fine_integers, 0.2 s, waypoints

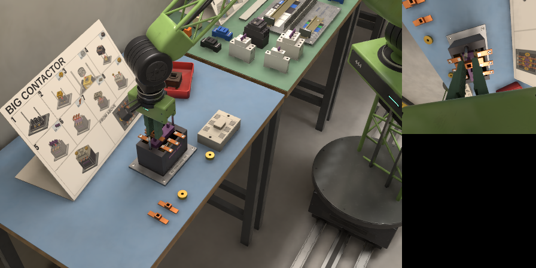R 965 147 118, 0 0 -100, 61 -79 0, 15. Base. Camera 1154 1017 1024, -24 -66 -71, -94 34 1
96461,14704,11825,29707,10206,-21,1496,0,0,0

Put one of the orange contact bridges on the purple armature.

96462,14706,11025,29688,10204,-40,800,-5,-15,3
